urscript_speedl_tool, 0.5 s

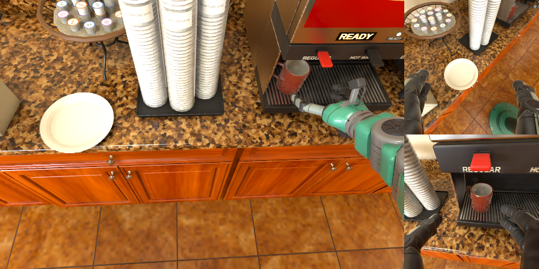R 305 508 406, -17 50 85, 98 0 20, 93, tips 0 -56 146, 12 54 147, -12 54 147. L -434 355 282, 49 72 49, 70 1 -72, 126, tips 0 75 145, 12 -74 147, -12 -74 147. Camera 731, 4 87 49, 100 -4 0

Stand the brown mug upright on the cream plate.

speedl(in_tool([-0.104, 0.060, 0.154, -0.01, 0.28, 0.01]), a=5) # right
rq_move(68) # right
set_thumb([0.000, 0.000, 0.000]) # right
set_index([0.000, 0.000, 0.000]) # right
set_middle([0.000, 0.000, 0.000]) # right
speedl(in_tool([0.000, 0.000, 0.000, 0.00, 0.00, 0.00]), a=5) # left
rq_move(0) # left
set_thumb([0.000, 0.000, 0.000]) # left
set_index([0.000, 0.000, 0.000]) # left
set_middle([0.000, 0.000, 0.000]) # left
